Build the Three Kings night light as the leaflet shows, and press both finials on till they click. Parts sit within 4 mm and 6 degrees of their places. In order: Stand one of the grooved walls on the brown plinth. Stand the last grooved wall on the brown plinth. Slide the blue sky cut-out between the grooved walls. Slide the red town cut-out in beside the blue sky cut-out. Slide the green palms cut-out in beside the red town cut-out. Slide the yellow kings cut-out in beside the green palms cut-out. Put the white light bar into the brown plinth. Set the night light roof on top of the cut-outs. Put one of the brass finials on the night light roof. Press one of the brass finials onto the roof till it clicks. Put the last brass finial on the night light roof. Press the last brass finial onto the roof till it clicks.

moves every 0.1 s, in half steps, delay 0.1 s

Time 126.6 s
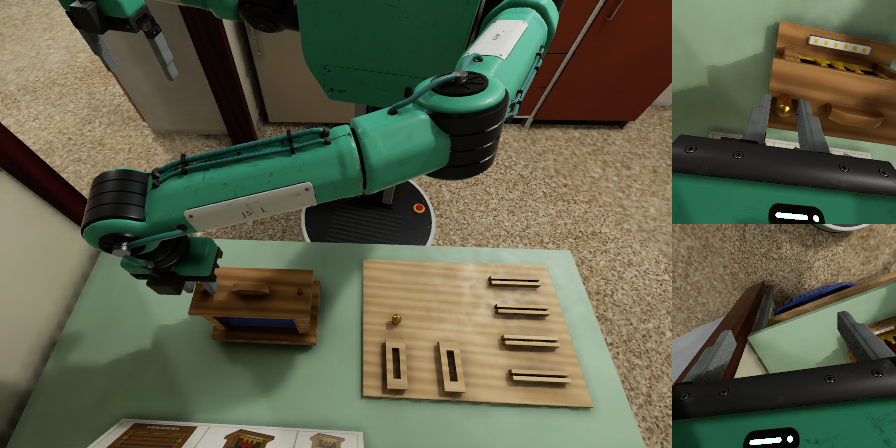C558 R413582383500600501597500474110e366562454 L442623299499600500600501495028e533563324

hold
L502498501500500500472
hold
hold
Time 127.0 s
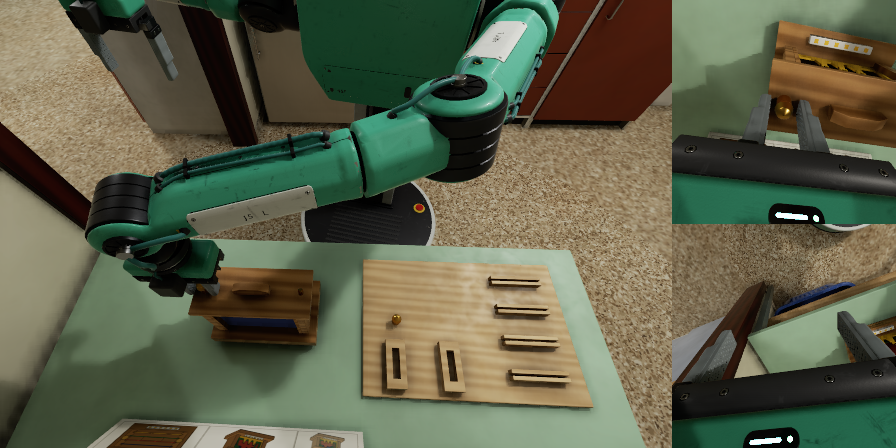C558 R413582383500600501597500474110e366562454 L442624299499600500600501495028e533563324

L503498502
hold
hold
L503494502
L503488502
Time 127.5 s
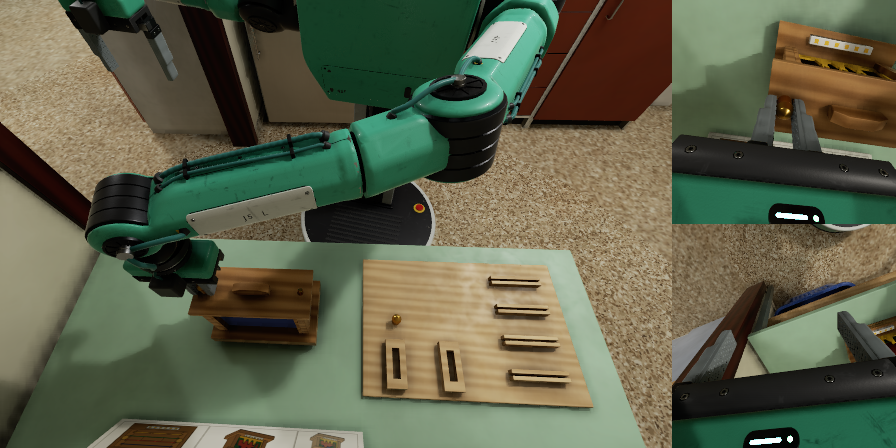C558 R413582383501600501597500474110e366562454 L442624299499600500600501495017e533563324

L503486502
hold
hold
L502494501
